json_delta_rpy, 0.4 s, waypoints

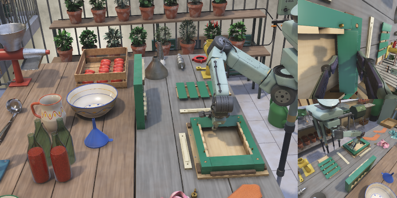R 562 48 922, 0 -64 -77, 0 -77 64, 47. Base. Camera 866 1417 1848, 0 -87 -50, -100 3 -5

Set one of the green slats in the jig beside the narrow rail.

{"arm": {"position": {"x": 0.2, "y": 8.2, "z": -6.9}, "grip": 0.32}, "base": {"forward": -0.1, "left": 0.0, "turn_left": 0.0}}
